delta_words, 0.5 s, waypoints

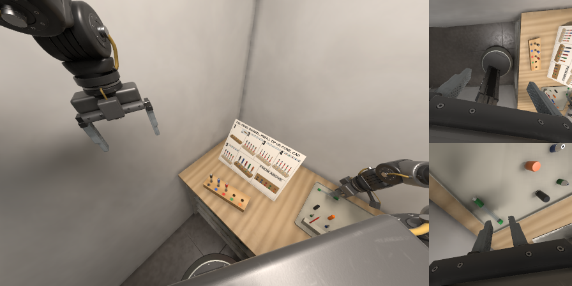R 619 703 324, -9 98 18, -90 0 -44, 32. L -208 249 259, 4 100 -8, 88 0 48, 110. Base. Camera 792, 0 72 69, 100 0 0

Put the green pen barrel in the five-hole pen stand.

R right 44 down 29 away 8 tipaway 10 ccw 26 tipleft 8 L right 0 B500500500
